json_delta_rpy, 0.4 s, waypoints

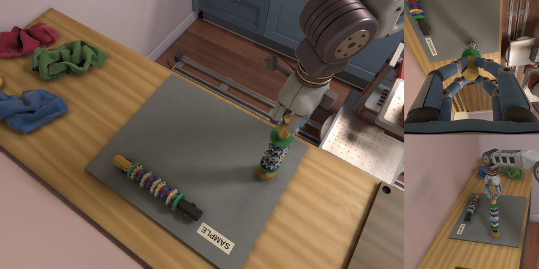R 724 -341 332, 0 -1 -100, -99 13 0, 8, tips 19 -13 146, 18 11 146, -18 7 145, -18 -7 145. Base. Camera 1076 -303 853, -37 -30 -88, -57 82 -4

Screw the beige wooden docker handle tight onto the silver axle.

{"arm": {"position": {"x": -0.1, "y": -0.2, "z": 1.1}, "rotation": {"roll": 0.3, "pitch": -0.2, "yaw": -20.1}, "grip": 0.00, "thumb": {"thumb_x": -1.6, "thumb_y": 14.3, "thumb_z": -6.9}, "index": {"index_x": 1.0, "index_y": -19.7, "index_z": -9.7}, "middle": {"middle_x": 2.0, "middle_y": -14.0, "middle_z": -7.0}, "ring": {"ring_x": 1.5, "ring_y": 8.0, "ring_z": -3.0}}}
